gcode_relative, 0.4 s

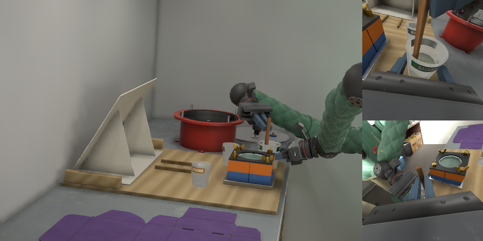R 615 -446 153, -18 91 -37, 98 19 1, 11. L 601 -449 51, 82 -47 -32, -50 -87 0, 68. Base. Camera 1300 1447 576, -20 -96 -21, -98 19 7

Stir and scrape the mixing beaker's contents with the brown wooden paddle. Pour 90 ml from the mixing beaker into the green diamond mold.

T1 G91 G1 X-25.2 Y-46.8 Z0.5 A0.0 B0.0 C0.0 S0.2
T2 G91 G1 X-0.9 Y-0.3 Z0.5 A0.0 B0.0 C0.0 S64.0
M100 (base) -0.1 0.1 0.0
